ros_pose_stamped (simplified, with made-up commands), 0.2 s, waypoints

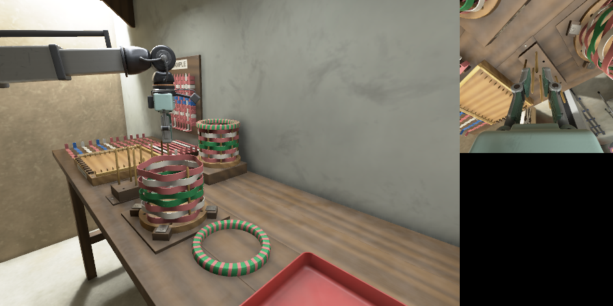R 708 -225 167, 0 0 -100, -59 -81 0, 20. Base. Camera 364 -893 327, 65 71 -28, 74 -67 0
pose: {position: {x: 0.7076, y: -0.2250, z: 0.1672}, orientation: {x: -0.951, y: 0.308, z: -0.001, w: 0.000}}
gripper: {position: 0.0200}
base: {forward: 0.0000, left: 0.0000, turn_left: 0.000}

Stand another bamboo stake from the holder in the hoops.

pose: {position: {x: 0.7076, y: -0.2250, z: 0.1522}, orientation: {x: -0.951, y: 0.308, z: -0.001, w: 0.000}}
base: {forward: -0.0001, left: 0.0000, turn_left: 0.000}
